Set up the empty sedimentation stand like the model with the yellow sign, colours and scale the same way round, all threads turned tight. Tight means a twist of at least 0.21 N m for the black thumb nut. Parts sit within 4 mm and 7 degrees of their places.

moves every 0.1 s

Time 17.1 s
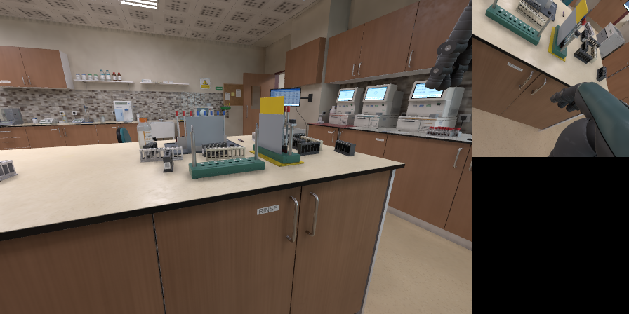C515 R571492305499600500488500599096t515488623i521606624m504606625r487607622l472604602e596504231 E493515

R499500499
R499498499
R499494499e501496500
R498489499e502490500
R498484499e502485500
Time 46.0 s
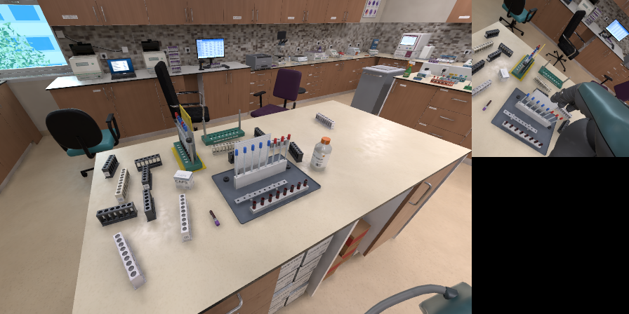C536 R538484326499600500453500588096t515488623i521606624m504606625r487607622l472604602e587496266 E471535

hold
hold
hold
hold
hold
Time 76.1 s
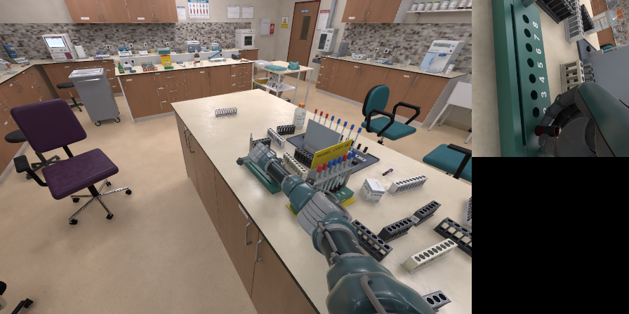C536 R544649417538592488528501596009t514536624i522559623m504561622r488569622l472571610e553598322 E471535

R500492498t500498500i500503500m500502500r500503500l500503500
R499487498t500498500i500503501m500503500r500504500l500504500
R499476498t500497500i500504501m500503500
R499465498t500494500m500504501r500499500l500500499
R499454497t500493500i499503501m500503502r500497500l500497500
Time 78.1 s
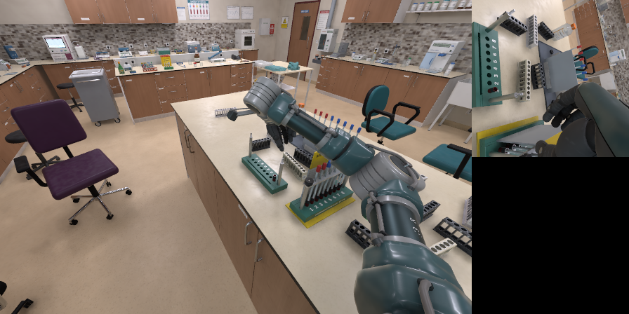C536 R538584385539592489528500596027t515526624i521568626m504568625r488568622l472571609e577568322 E471535

hold
hold
hold
hold
hold
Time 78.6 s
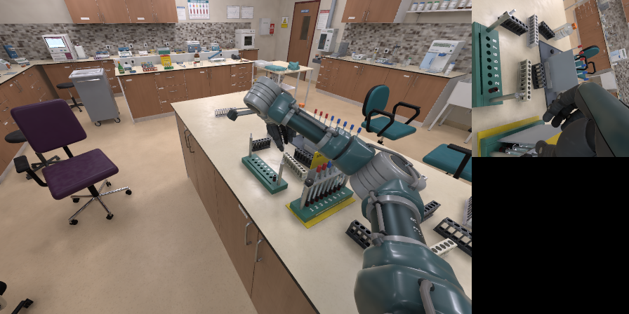C536 R538584385538592489528500596027t515526624i521568626m504568625r488568622l472571609e577568322 E471535

hold
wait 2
B496498502
B488495504
B478490507
B469487510
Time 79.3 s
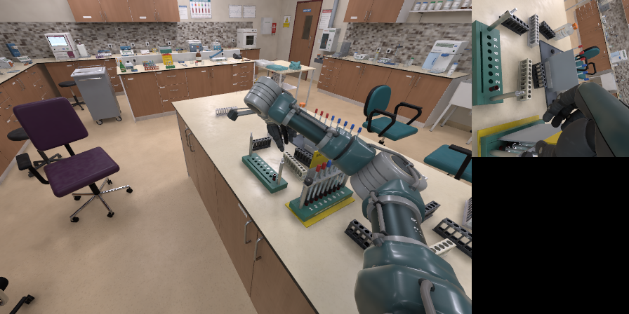C536 R538585385538592488528501596027t515526624i521568626m504568625r488568622l472571609e579568321 E471535

B462483513
B455481515
R498500498 B449478517
B445476519
B441474521
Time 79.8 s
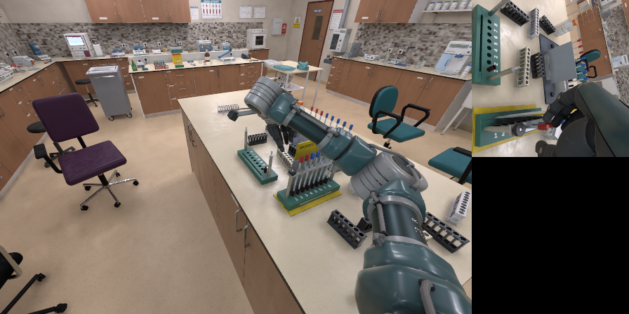C536 R538585385538592489528500596027t515526624i521568626m504568625r488568622l472571609e578568322 E471535

B438473522
B436472522
B435471522
B436471522
B437472522
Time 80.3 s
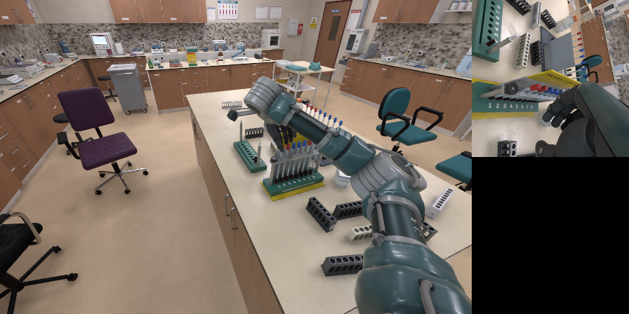C536 R538585385538592489528500596027t515526624i521568626m504568625r488568622l472571609e577568322 E471535

B440474521
B444476519
B450478517
B456480516
B462483514
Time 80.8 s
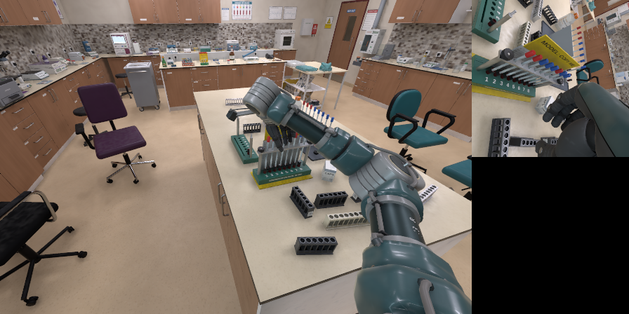C536 R537585386538592489528500596027t515526624i521568626m504568625r488568622l472571609e576568323 E471535

B469487511
B477491507
B486494504
hold
R499500500 B499499501
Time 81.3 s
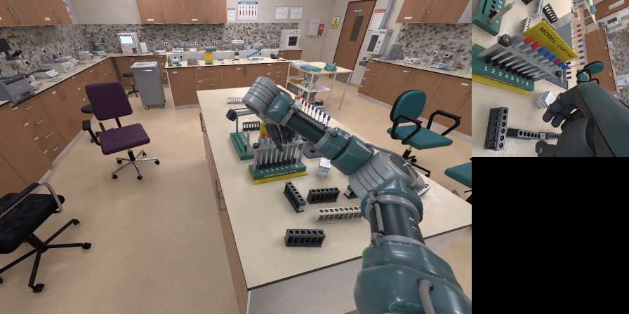C536 R537585386538592489528500596027t515526624i521568626m504568625r488568622l472571609e575568323 E471535

B499498501
B497495502
B495493503
B493491504
B492489504
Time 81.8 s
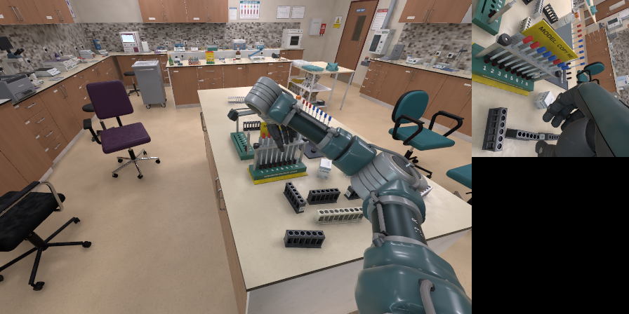C536 R538585385538592489528500596027t515526624i521568626m504568625r488568622l472571609e577568322 E471535

B491487505
B490485506
B489483507
B487482507
B486480508
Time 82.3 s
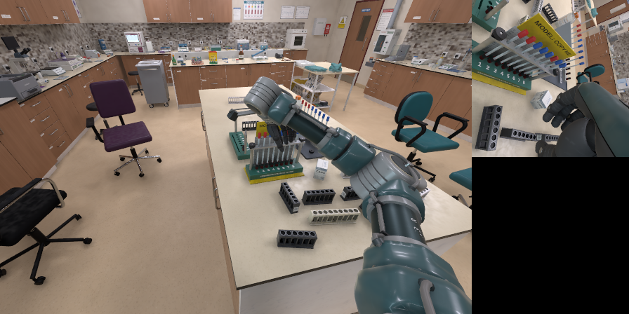C536 R538585385538592488528500596027t515526624i521568626m504568625r488568622l472571609e577568322 E471535

B485478508
B484476509
B483474510
B481472511
B480471511
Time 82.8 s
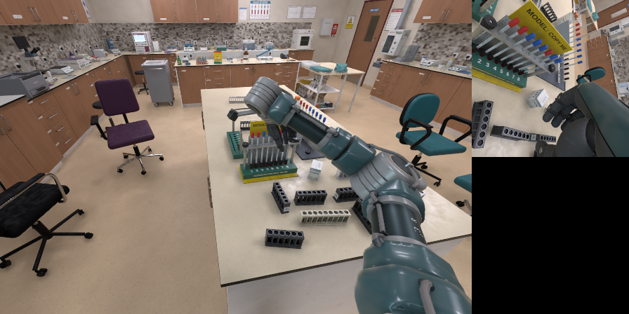C536 R538585385538592489528500596027t515526624i521568626m504568625r488568622l472571609e577568322 E471535

B479469512
B479467513
B477466513
B476465514
B475463514
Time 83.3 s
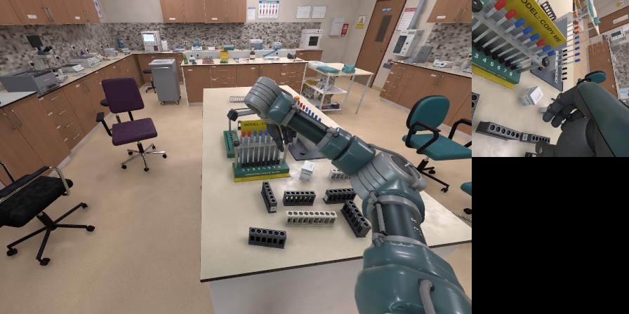C536 R538585385538592488528500596027t515526624i521568626m504568625r488568622l472571609e577568322 E471535

B475461515
B473460515
B472459516
B472458517
B471456517
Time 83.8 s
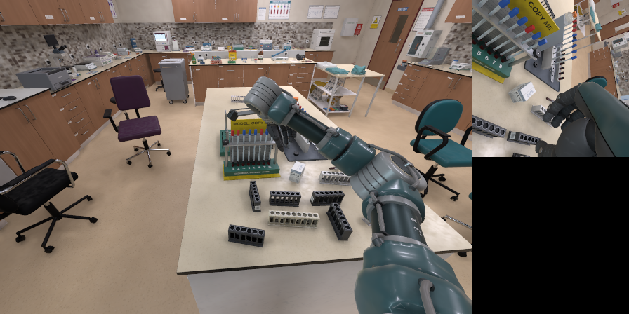C536 R538585385538592489528500596027t515526624i521568626m504568625r488568622l472571609e577568322 E471535

B470455517
B470454518
B469454518
B468453518
B468452519
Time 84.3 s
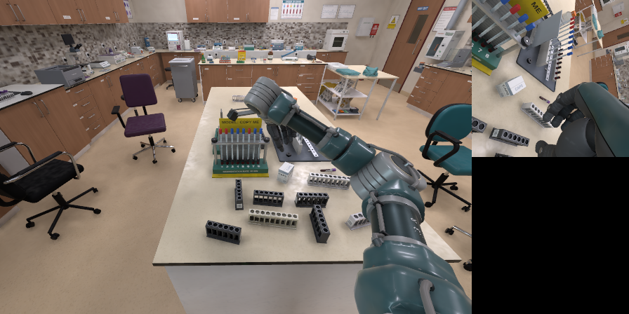C536 R538585385538592488528500596027t515526624i521568626m504568625r488568622l472571609e579568322 E471535

B468450519
B467450519
B466449519
B466449520
B466448520
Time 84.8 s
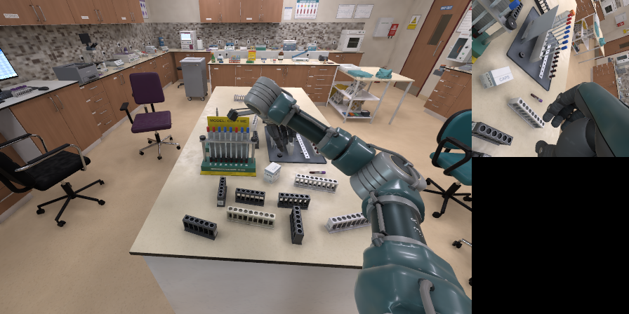C536 R538585385538592489528500596027t515526624i521568626m504568625r488568622l472571609e577568322 E471535

B466448520
B465448520
B465448521
B465447521
B465447520
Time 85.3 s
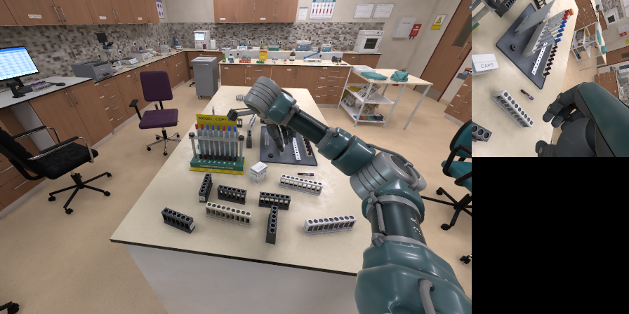C536 R538585385538592489528500596027t515526624i521568626m504568625r488568622l472571609e577568322 E471535

B465447520
B465447520
B466447521
B466448520
B466448520
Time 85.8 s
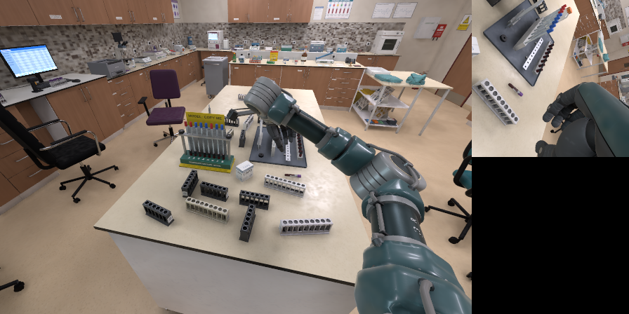C536 R538585385538592489528500596027t515526624i521568626m504568625r488568622l472571609e577568322 E471535

B465448520
B466449520
B466450520
B467450519
B467450519
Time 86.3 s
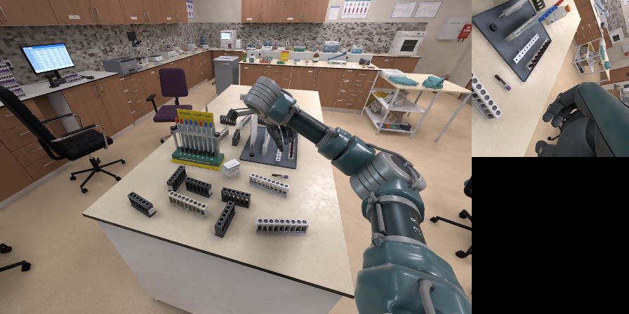C536 R538585385538592489528500596027t515526624i521568626m504568625r488568622l472571609e577568322 E471535

B468451519
B468452519
B469453518
B470454518
B470455517
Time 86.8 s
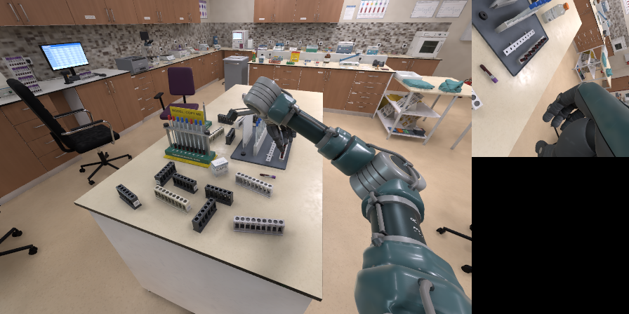C536 R538585385538592489528500596027t515526624i521568626m504568625r488568622l472571609e577568322 E471535

B471456517
B471458516
B472459516
B473460516
B475461515
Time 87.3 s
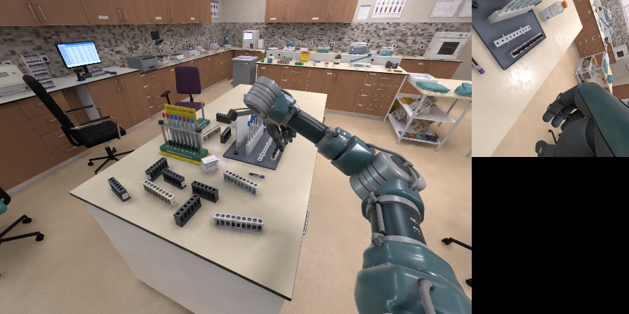C536 R537585385538592489528500596027t515526624i521568626m504568625r488568622l472571609e577568322 E471535

B475462514
B476464514
B477466514
B478467513
B479469512
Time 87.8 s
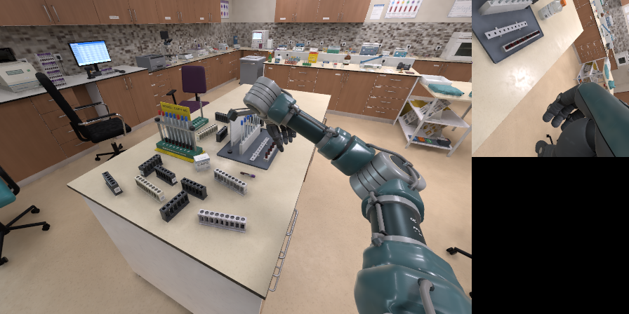C536 R537585385538592489528500596027t515526624i521568626m504568625r488568622l472571609e577568322 E471535

B480470511
B481472511
B482474510
B483476510
B485477509
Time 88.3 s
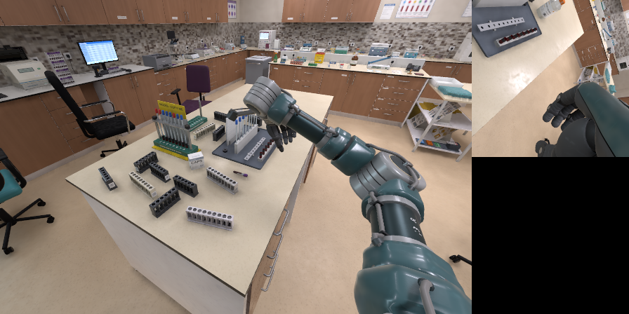C536 R537585385538592489528500596027t515526624i521568626m504568625r488568622l472571609e577568322 E471535

B486479508
B487481507
B488483507
B490485506
B492487505
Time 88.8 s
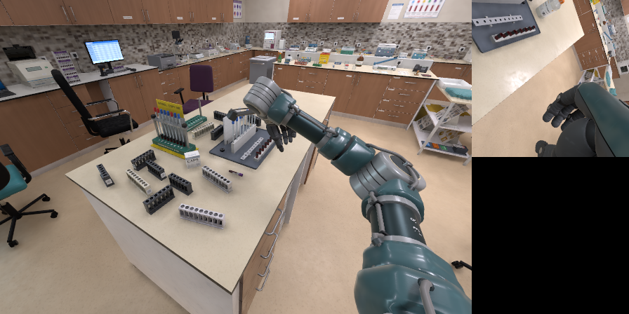C536 R537585385538592489528500596027t515526624i521568626m504568625r488568622l472571609e576568322 E471535

B493489504
B494491504
B495493503
B496495502
B497497501
